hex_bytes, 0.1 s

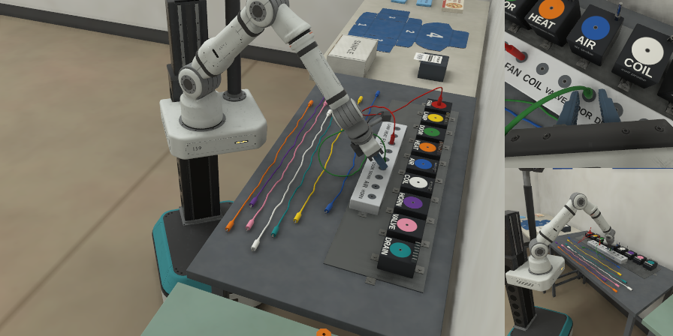R 393 928 1305, 56 82 11, 20 0 -98, 29. Base. Camera 994, 0 59 81, 100 0 0

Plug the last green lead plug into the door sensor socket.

7FC7FE789800800800BC7800800800
